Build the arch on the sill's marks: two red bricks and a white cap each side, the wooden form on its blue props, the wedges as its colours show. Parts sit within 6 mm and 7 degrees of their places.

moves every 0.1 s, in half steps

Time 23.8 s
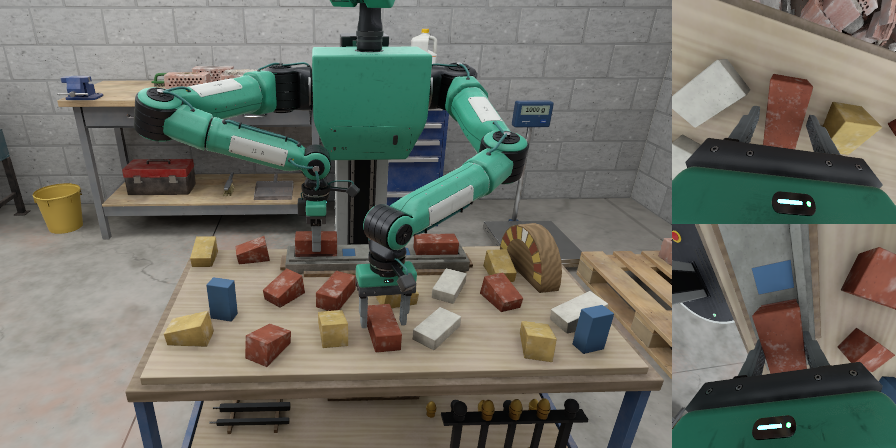C526 R491647529500600500504500400052e403563531 L528653454500600500401500487070e596583517

R501516502 L501526502
R501510502500500500518 L501516504500500500460
L502506503500500500460
R501500502 L501500502498500501460
L501498502498500501490
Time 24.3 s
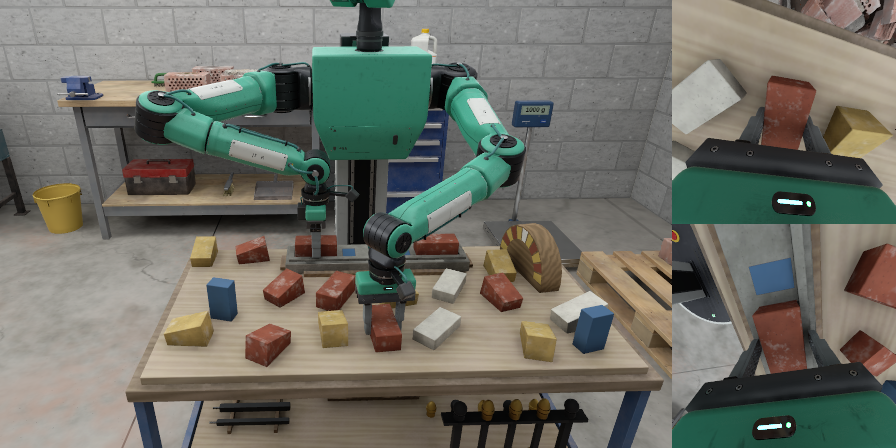C526 R491649529500600500504500400070e403564530 L528657454499600500401499487052e595586518

R501496502 L501494502500500500490
R501484502 L501476502500500500490
R501468502 L502450503
R502456503498496501500e503470500 L504420505498504501500
R504452502500492503500 L507406512500510500500
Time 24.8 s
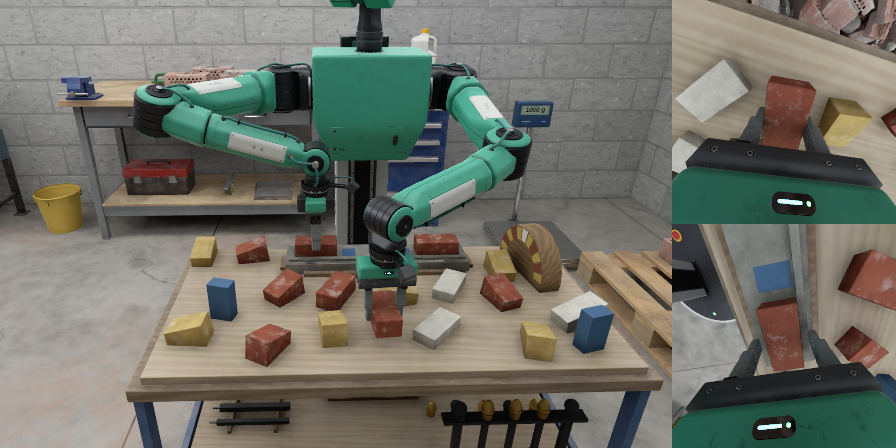C526 R491643529499600500506500400070e402561531 L528646455499600500401499489052e597581517

R509462486501484504500 L522416536499520498500
R515478466500476507500 L536438565499534498500
R520492453498466511500 L550460590500550500500
R524496445495454514500 L556468603501562502500
R525498439494446515500 L557476607501568502500
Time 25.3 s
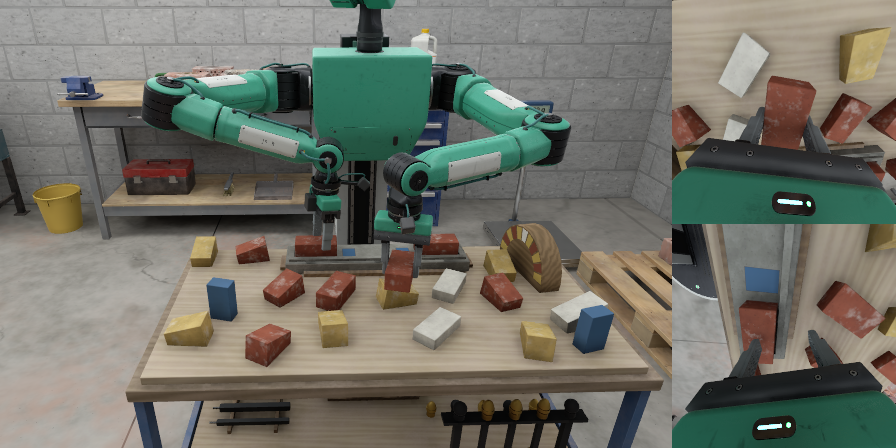C526 R494639519492600498531500405070e410556526 L538634472500600499403500524052e618574520

R524500438491442514500e553482471 L556478605502572499500
R522502439490440513500 L553482602500576497500
R524502438490440513500 L552484603502576499500
R524504435488442511500 L553488605502576499500
R526506434487446510500 L555486604502574499500
